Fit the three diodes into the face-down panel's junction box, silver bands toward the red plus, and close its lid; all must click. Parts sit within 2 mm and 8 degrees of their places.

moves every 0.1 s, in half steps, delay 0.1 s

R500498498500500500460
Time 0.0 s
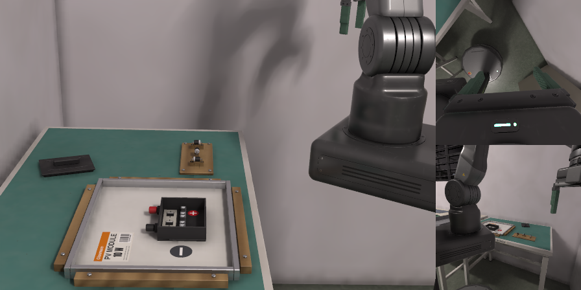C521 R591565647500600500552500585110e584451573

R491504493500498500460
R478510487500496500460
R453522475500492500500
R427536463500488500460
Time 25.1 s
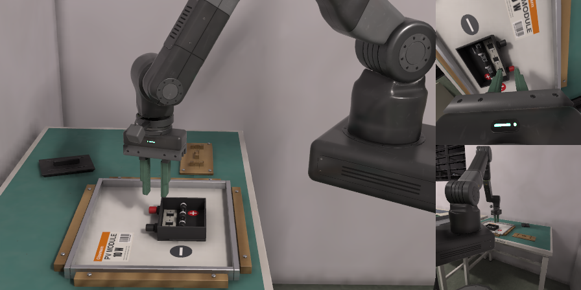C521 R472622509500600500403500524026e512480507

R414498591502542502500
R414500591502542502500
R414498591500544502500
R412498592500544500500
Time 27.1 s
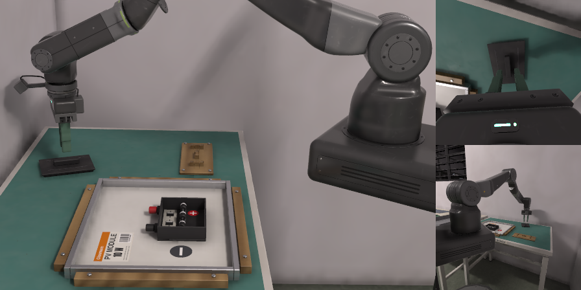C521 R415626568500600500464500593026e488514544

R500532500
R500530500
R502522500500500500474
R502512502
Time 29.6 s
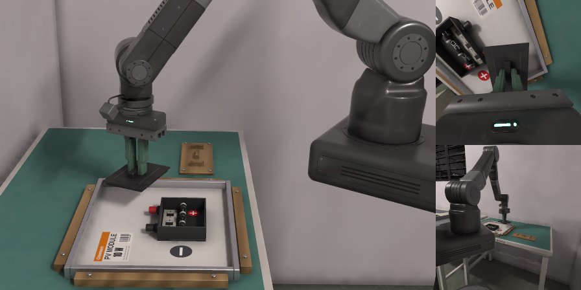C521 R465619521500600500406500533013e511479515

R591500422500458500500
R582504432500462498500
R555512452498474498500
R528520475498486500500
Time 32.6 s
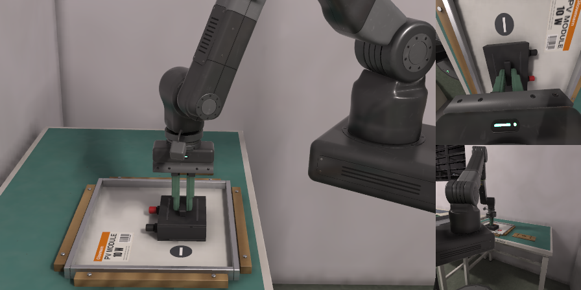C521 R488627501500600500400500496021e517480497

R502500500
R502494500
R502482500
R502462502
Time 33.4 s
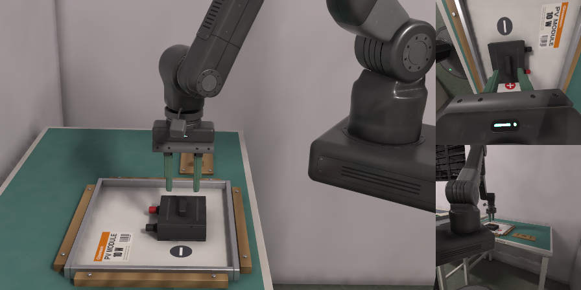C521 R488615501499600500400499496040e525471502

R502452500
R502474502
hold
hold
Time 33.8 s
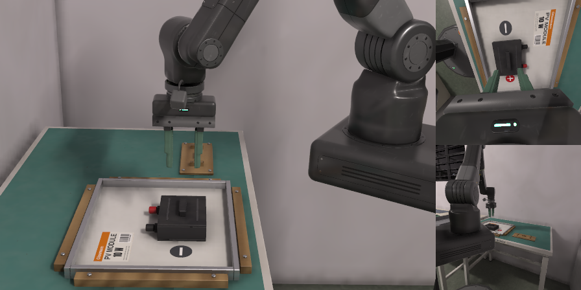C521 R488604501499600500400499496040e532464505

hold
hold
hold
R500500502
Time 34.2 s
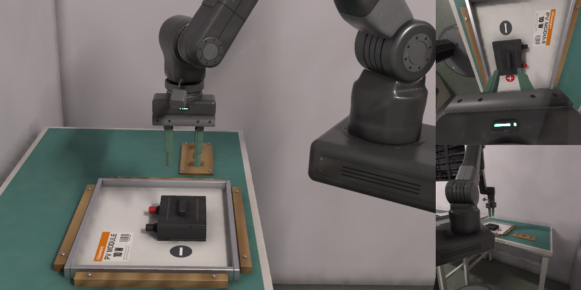C521 R488604501500600500400500496040e532464505

hold
hold
hold
hold
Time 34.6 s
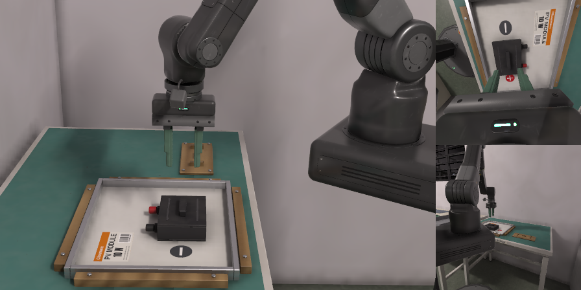C521 R488604501500600500400500496040e532464505

done
